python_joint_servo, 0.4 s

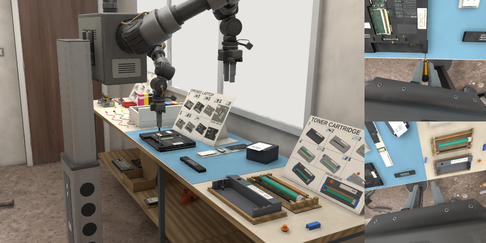R joints 128 40 -124 123 -69 20 -12, 449 -291 1242, 0 0 -100, -1 -100 0, 30. L joints 80 22 -121 122 -64 -26 -8, 349 177 954, 0 0 -100, -25 -97 0, 14. Torso joints 931. Base. Camera -498 -1609 1457, 47 85 -24, 88 -48 0
right.servo_j([2.238, 0.700, -2.156, 2.144, -1.198, 0.347, -0.204])
right.gripper.move(0.030)
left.servo_j([1.393, 0.391, -2.112, 2.131, -1.117, -0.457, -0.145])
left.gripper.move(0.014)
torso.move(0.931)
base.move(0.000, 0.000, 0.000)

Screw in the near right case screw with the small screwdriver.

right.servo_j([2.235, 0.699, -2.157, 2.143, -1.198, 0.346, -0.205])
left.servo_j([1.420, 0.381, -2.164, 2.119, -1.062, -0.442, -1.134])
left.gripper.move(0.000)
